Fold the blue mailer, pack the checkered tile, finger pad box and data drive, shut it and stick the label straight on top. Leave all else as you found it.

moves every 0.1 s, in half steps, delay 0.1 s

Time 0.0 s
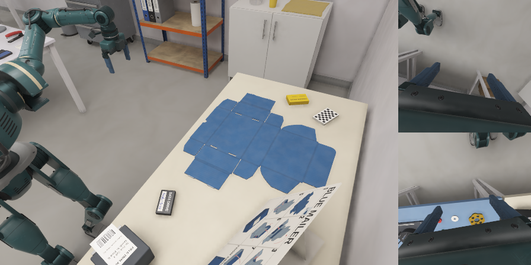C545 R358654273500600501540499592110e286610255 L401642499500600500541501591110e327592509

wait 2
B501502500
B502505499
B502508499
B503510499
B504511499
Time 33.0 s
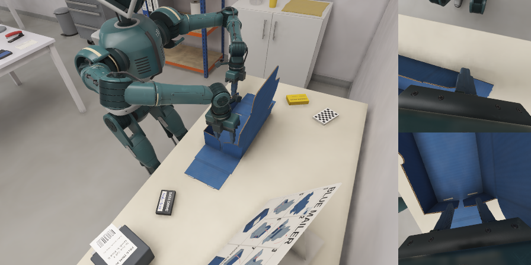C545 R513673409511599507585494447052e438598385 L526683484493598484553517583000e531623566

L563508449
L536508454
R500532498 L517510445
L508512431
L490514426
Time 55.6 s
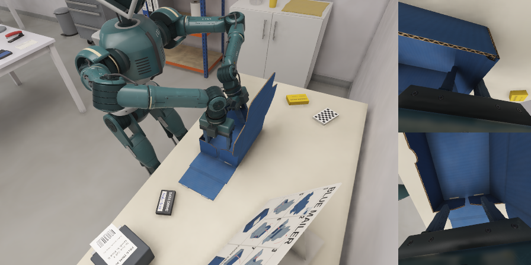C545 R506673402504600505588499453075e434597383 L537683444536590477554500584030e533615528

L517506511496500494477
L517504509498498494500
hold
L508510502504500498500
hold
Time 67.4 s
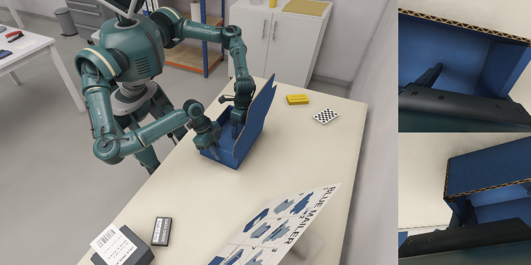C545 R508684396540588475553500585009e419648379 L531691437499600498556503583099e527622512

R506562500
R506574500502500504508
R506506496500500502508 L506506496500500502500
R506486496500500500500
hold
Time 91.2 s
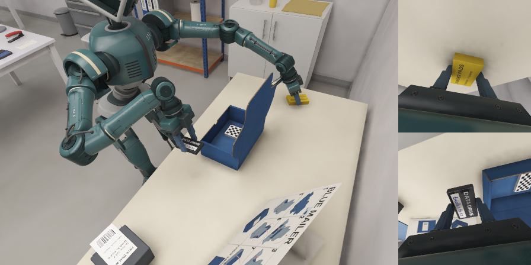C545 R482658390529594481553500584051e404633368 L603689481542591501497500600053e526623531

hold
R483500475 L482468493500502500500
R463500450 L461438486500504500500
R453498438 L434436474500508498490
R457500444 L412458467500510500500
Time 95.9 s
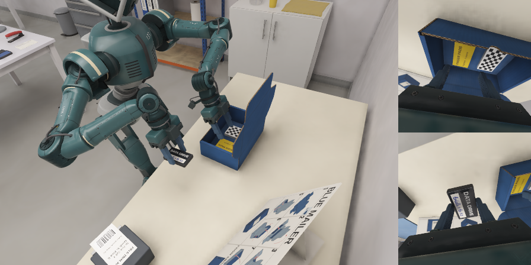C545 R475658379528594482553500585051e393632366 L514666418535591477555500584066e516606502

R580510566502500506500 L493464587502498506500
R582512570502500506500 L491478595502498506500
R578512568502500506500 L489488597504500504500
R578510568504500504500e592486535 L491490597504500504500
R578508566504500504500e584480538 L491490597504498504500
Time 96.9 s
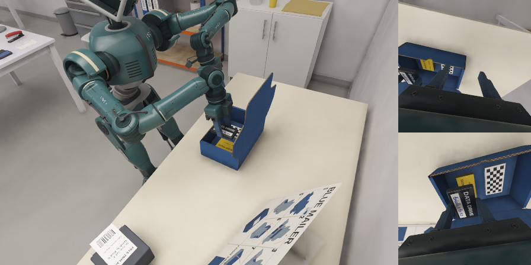C545 R515664413518597487554501584051e440629387 L509657465529594480554500584066e524600544

hold
R500500500
hold
R500500500
R502506498
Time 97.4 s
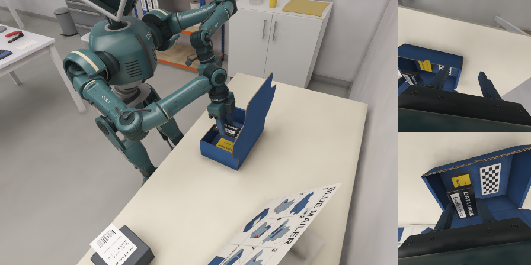C545 R515664413519597487554501584051e441629387 L509657466529594481554500584066e524600545

R506534494502502500500
R510564491502504500500
R508580494
R504578498
R500556500
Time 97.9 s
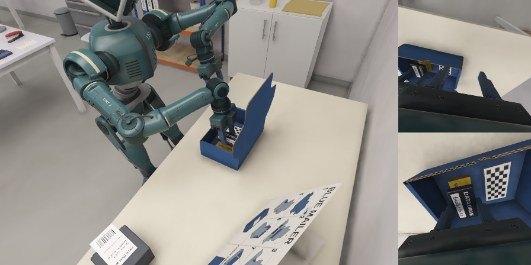C545 R517680412518598488555500583051e439636388 L509657466529594481554500584066e524600545

R500534500500500500513
R500516500
hold
hold
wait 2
R498462502
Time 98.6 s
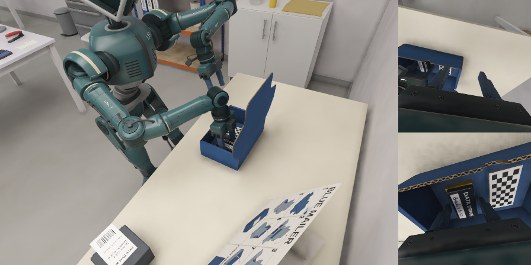C545 R517684412518598488555500583064e439638388 L509657466529594481554500584066e524600545

R494424504
R494406504e506464496
R492412500502504498496 L504496500502504500496
R487424481508526494500 L534480490506524496500
R480436457515548489494 L563464481508548494495
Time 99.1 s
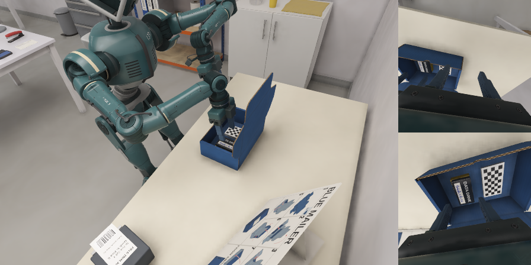C545 R515664412520597488558498581060e439630386 L510656466529594481557499582062e524599546

R475442447519558489500 L577456478510560491500
R475444445519560487496e462472466 L577454478511562489495
R477442445519562487500e458468466 L577454478511562489500
R477442445521562487496 L577456478509562489495
R477444445521560487500 L577456480509562489500
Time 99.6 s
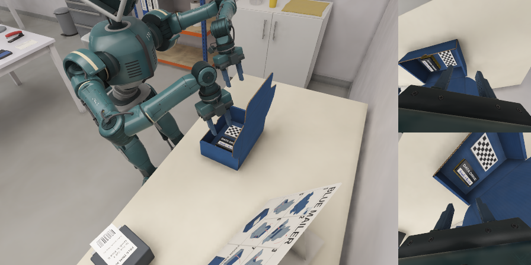C545 R509648398526596493590479537048e429624377 L531644459524594475591487540048e523599548

R477444445519560487497 L577456478509562489497e499488480
R483450447520560493500e477476485 L573462474512562493500e500490464
R495458450522558499500 L569468472512560497500
R520474457525552509500 L558484469514556505500
R540492468527544519500 L550496463515552511500
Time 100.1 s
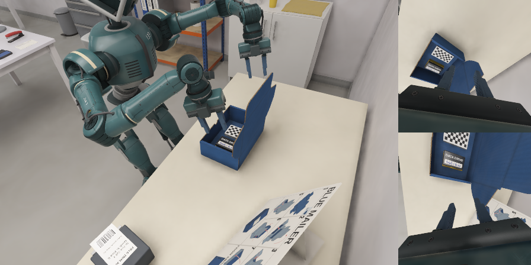C545 R505635384529596497594471479045e426618375 L550634453513596473597482484044e523598536

R543500478523534521500e560456543 L538502466513542513500
R533502486519526517500e548460539 L529504474511532509500
R527500489515522513500 L523502481508526508500
R528502490515520513500 L523500483508524508500
R522502493511514511500 L519502485506518506500
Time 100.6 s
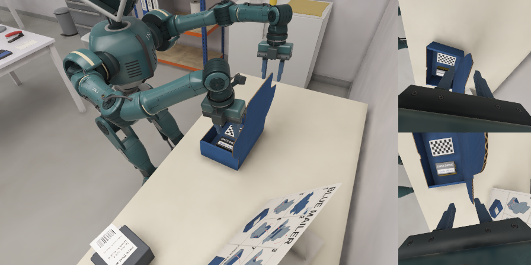C545 R515635378513599511586494450045e441608388 L559634445494598482587496451044e518599511

R512500495506508506500 L510502491504512504500
R504500498502504502500 L504500498
hold
hold
hold
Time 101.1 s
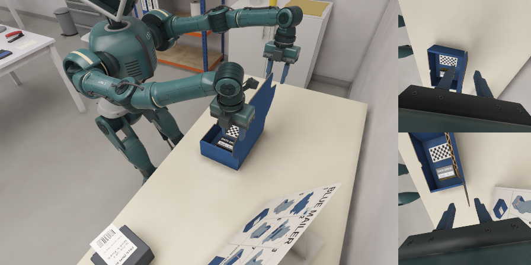C545 R518635378510598515583500445045e445605392 L561635443490598485583500444044e515599503

R500500498
hold
R502504500500500500493 L500504500500500500492
R506520502 L498522500500498500500
R508540504500498500488 L494540498500496500487
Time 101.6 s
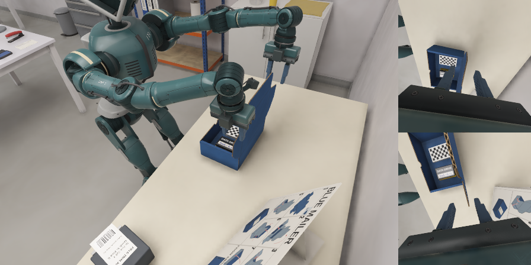C545 R518636377510598515583500445038e445606393 L561635443490598485583500444038e516600505

R510548505 L492546498500496500500
R508544504500498500470 L492542498500496500470
R504524502 L494524498
R502508500 L498508500
R500500500
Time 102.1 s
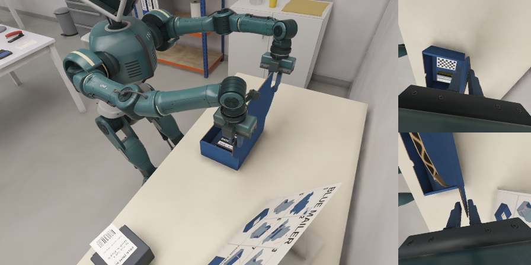C545 R520645378510598515584500446008e445611392 L559645443491599485585500447007e519604510

hold
L500500500
R498500502500506500500 L498500500500494500500
R492500506500526500500 L490500505500474500500e510492528
R487500511498546500500 L484500507500454500500
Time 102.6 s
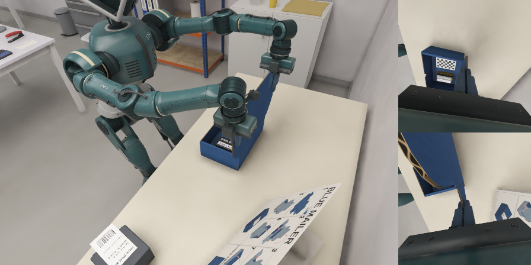C545 R519645379510598514582500442002e443613389 L559645443492599485587500450002e520604513

R485500517498558500500 L478500507500442500500
R485500519498564500500 L476500505500436502500
R487502523498566498500 L472500504498434500500
R487502527498566498500 L470500502498434498500e504484532
R489502527498566498500 L470502498498434498500e499482524
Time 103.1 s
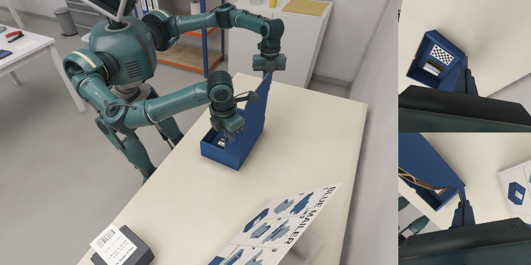C545 R515645383518598506539499408002e435618381 L552645445502598482600498504002e523602525

R492502528498566496500 L470502494496434498500e499484514
R492504530496564492500 L470504494492436496500e499484514
R494506532495564488500 L468506492490436493500
R494508532495562484500 L468506492487436491500
R496512532495560482500 L468508492483440489500
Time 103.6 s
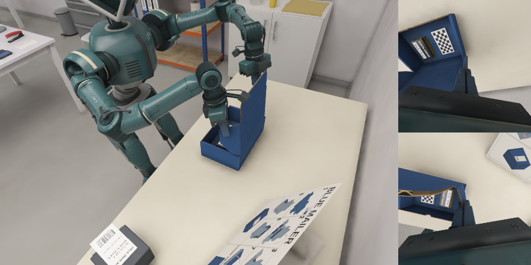C545 R513646391526596492479497402002e431622379 L544646444519596481579496561002e523597529

R494514532495558478500 L468512492479444487500
R492518530492552472500 L468514492475448483500
R487520527488536471500 L470518498475464479500
R483526521484520469500e477536491 L474522505477482473500
R481530517478508469500 L474528509476494469500e501498518
